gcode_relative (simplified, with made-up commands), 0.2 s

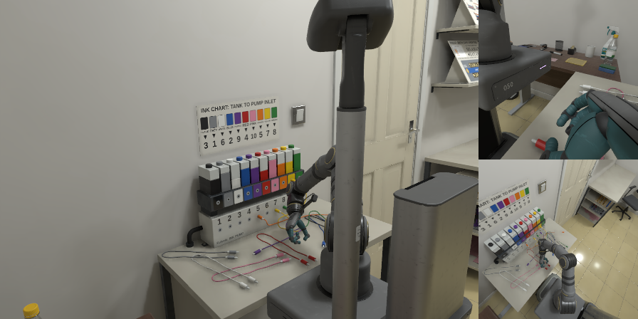R 328 -118 68, -63 -2 -77, -5 100 1, 11, tips 14 23 91, 14 56 92, 6 37 62. Base. Camera -467 707 696, 79 -56 -26, -59 -81 -5

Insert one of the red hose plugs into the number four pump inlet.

G91 G1 X-4.8 Y-12.3 Z-25.1 A-0.3 B3.5 C0.2 S10.5
